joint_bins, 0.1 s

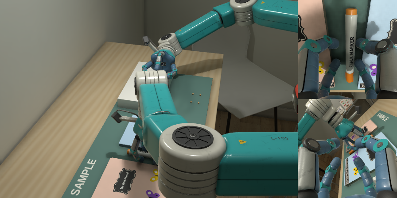R joints 80 49 -92 72 20 59 -117, 538 -67 138, -8 100 0, 0 0 -100, 36, tips 0 -25 123, 25 0 123, 0 25 123, -25 0 123. L joints 87 45 -81 94 -88 81 26, 488 145 27, 1 0 -100, 77 -64 1, 39, tips 0 27 123, 26 0 123, 0 -26 123, -26 0 123. Torso joints 362. Camera 297 727 625, 26 -78 -57, -95 -32 0

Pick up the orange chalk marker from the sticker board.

128 128 128 128 128 128 128 73 128 128 128 128 128 128 128 128 128 128 128 128 128 127 128 127 128 128 128 81 128 128 128 128 128 128 128 128 128 128 128 128 128
